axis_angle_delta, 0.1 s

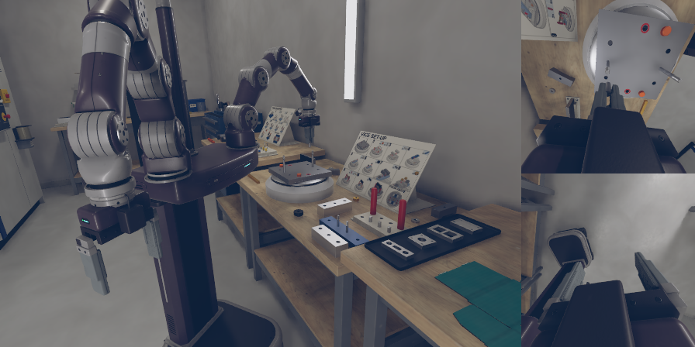R 269 -479 255, 0 0 -100, 0 -100 0, 94. L 160 629 241, 1 -1 -100, -66 -75 0, 11. Base. Camera 685 -720 537, -50 81 -30, 86 50 -6

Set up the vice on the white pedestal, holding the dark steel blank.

right position: 0.0 0.1 0.0; rotation: -0.99 -0.10 -0.10 0.1
left position: -2.1 1.9 -2.7; rotation: 0.11 0.16 0.98 3.6; gripper: 0.0
base: 0.0 0.0 0.0
